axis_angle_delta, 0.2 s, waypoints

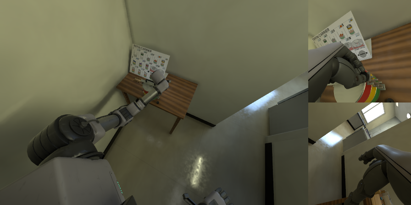R 361 -267 156, 25 -40 -88, 96 2 27, 96, tips 15 -12 123, 26 105 124, 5 106 125, -16 106 122, -40 102 103. L 551 490 212, 1 -1 -100, -61 -79 1, 6, tips 15 -36 124, 21 -57 126, 5 -57 126, -11 -40 66, -27 -38 59. Base. Head 55 60. Camera 198 55 883, 28 41 -87, 82 -57 0

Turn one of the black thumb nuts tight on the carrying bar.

right position: 0.0 0.0 0.0; rotation: 0.94 0.04 0.34 0.1; thumb: 0.0 0.0 0.0
left position: 0.1 0.0 0.0; rotation: 0.02 0.03 1.00 27.0; gripper: 0.7; thumb: 0.0 -0.1 0.0; index: 0.0 0.0 -0.1; middle: 0.0 -0.1 0.0; ring: 0.0 0.0 0.0; little: 0.0 0.0 0.0
base: 0.0 0.0 0.0
